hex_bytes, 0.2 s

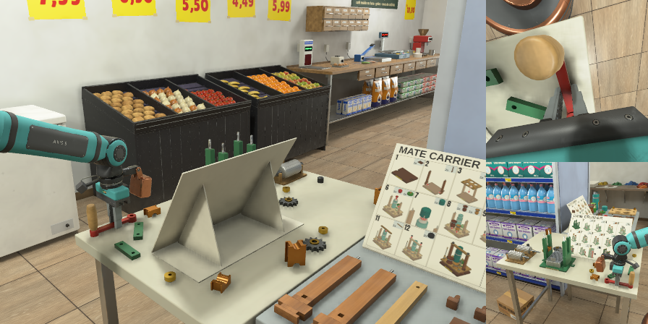R -382 566 1136, 0 100 1, -73 0 69, 18. Base. Camera 1401, 0 31 95, 100 0 0

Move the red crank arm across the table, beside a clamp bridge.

808803813800800800FFF800800800
